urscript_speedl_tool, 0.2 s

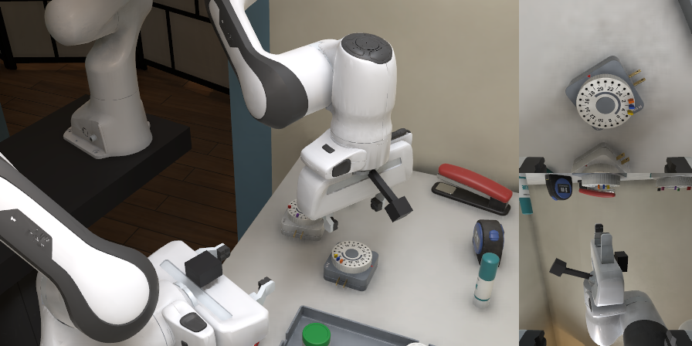R -39 613 660, 75 0 66, -66 0 75, 80. L 135 631 805, 0 100 0, -85 0 -53, 80. Camera 757, -1 56 83, 100 2 0

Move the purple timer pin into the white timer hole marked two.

speedl(in_tool([0.000, 0.000, 0.000, 0.00, 0.00, 0.00]), a=5) # right
rq_move(0) # right
speedl(in_tool([0.001, -0.001, -0.018, 0.00, 0.00, 0.00]), a=5) # left
rq_move(1) # left
